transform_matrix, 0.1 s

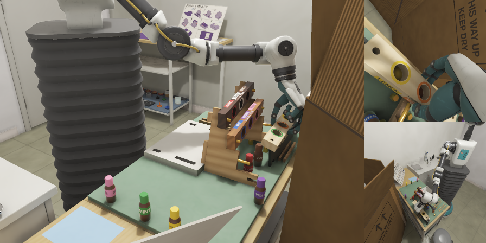R 529 -401 97, -37 2 -93, 69 -66 -29, 39, tips 15 20 124, 23 74 126, 6 74 125, -9 40 58, -21 41 52. Base. Camera 54 -1149 513, 19 88 -43, 98 -22 0
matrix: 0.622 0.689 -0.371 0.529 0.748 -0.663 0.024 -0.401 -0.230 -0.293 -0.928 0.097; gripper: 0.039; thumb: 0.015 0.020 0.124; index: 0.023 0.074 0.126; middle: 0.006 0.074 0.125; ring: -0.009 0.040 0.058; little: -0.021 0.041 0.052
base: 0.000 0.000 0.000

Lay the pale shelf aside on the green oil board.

matrix: 0.625 0.686 -0.373 0.527 0.745 -0.667 0.022 -0.403 -0.234 -0.292 -0.927 0.114; gripper: 0.024; thumb: 0.016 0.037 0.121; index: 0.023 0.065 0.124; middle: 0.006 0.065 0.123; ring: -0.010 0.041 0.057; little: -0.021 0.042 0.051
